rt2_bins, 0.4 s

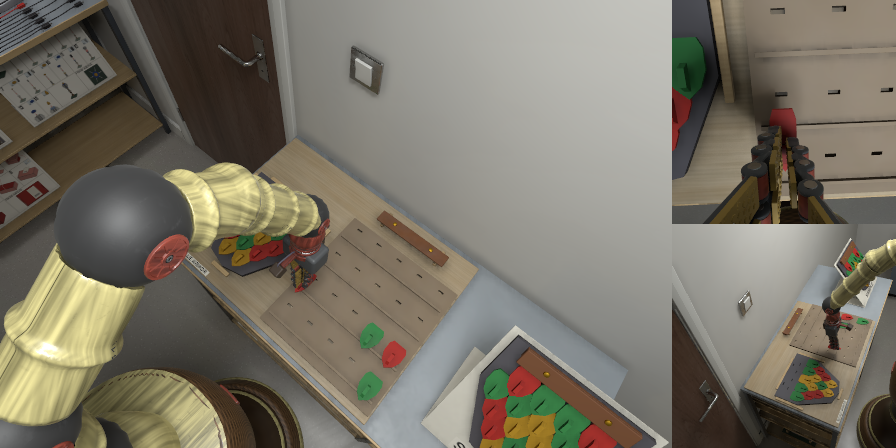R 499 39 96, -12 -2 -99, 1 -100 1, 3. Base. Camera 284 -223 1042, 36 29 -89, 65 -76 2

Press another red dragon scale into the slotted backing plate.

0 156 199 128 128 128 128 255 128 128 128
